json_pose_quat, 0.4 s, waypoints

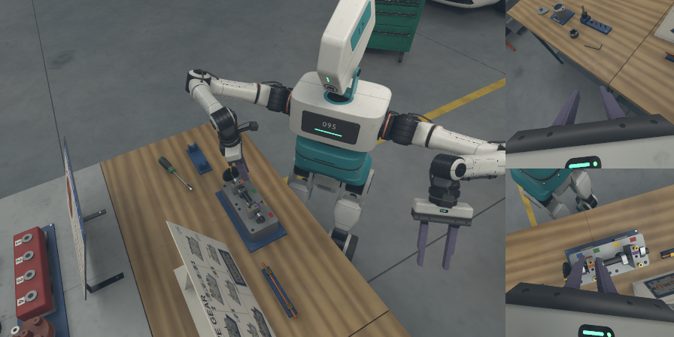R 373 -224 148, -10 18 -98, 87 50 0, 26. L 485 399 192, 54 19 -82, 21 -97 -10, 50. Base. Camera 1046 186 1025, -59 -33 -73, -44 90 -5
{"right": {"position": [0.373, -0.224, 0.148], "rotation": [0.090, -0.500, -0.860, -0.051], "gripper": 0.026}, "left": {"position": [0.485, 0.399, 0.192], "rotation": [0.076, -0.950, -0.085, -0.289], "gripper": 0.050}, "base": [0.000, 0.000, 0.000]}

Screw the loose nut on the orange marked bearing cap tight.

{"right": {"position": [0.374, -0.225, 0.144], "rotation": [0.050, -0.278, -0.959, -0.013]}}
